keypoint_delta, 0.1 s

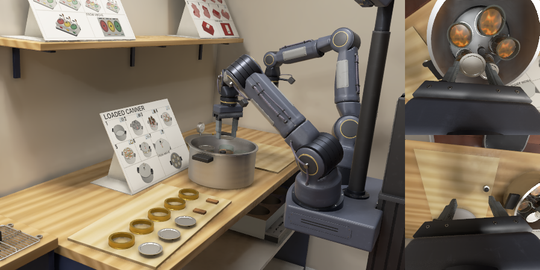R 312 382 1938, 0 100 0, -33 0 -94, 76. L 123 445 1723, 0 100 0, -85 0 -52, 62. Base. Camera 613, 2 25 97, 100 -7 0

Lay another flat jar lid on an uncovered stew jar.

R500500500 L507502528507500506491500494 B500500500
